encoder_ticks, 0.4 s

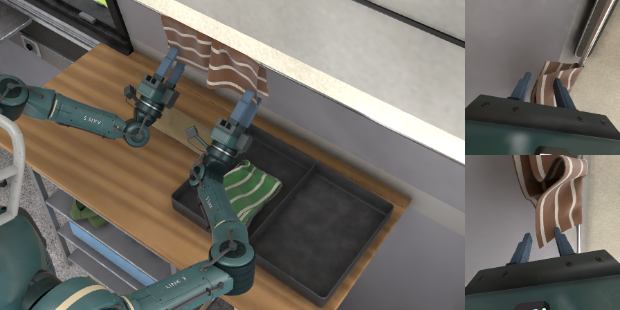R joints 76 20 -101 70 -55 -73 38, 696 -104 265, 82 0 57, -57 0 82, 44. L joints 86 18 -118 70 -43 -80 45, 698 113 271, 82 0 58, -58 -1 82, 46. Torso joints 379. Base. Camera -127 -669 1290, 50 38 -78, 60 -80 0
2909,2278,903,2847,1424,1216,2482,44,3024,2255,709,2848,1555,1136,2566,46,379,0,0,2048

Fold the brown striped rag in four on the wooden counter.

2909,2282,905,2858,1421,1209,2479,12,3025,2258,712,2860,1554,1128,2561,11,379,0,0,2048
